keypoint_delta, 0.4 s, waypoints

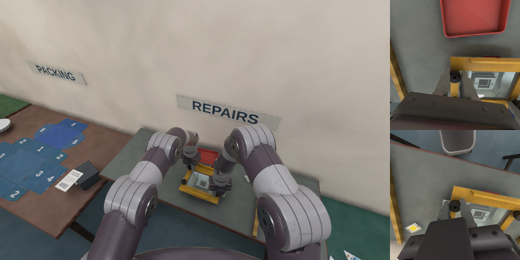R 107 786 390, -1 100 1, -100 -1 -2, 26. L -24 786 537, 0 100 1, 86 1 -52, 26. Base. Camera 1839, 0 69 72, 100 0 0

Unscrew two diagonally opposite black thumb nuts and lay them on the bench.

R518478490473501492529501510 L480479508474500508528500492 B500500500
